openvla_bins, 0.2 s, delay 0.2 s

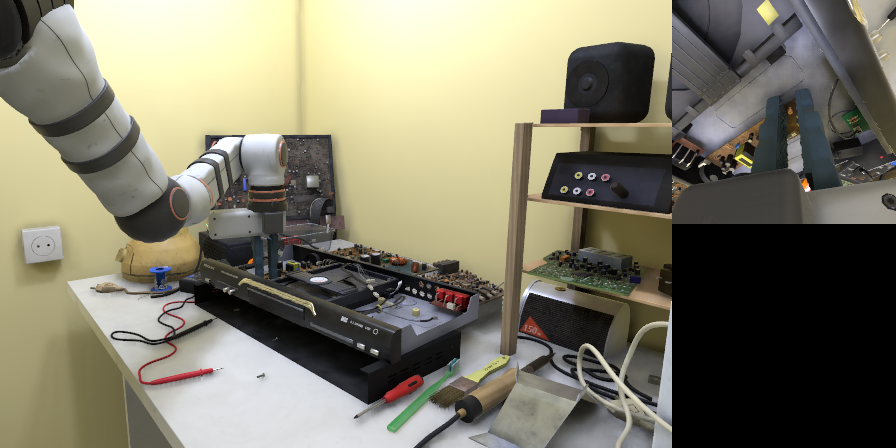R -117 87 886, 1 98 19, -93 8 -36, 12. Camera 1070, 0 -98 -19

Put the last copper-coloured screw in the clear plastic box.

128 129 128 128 128 128 0
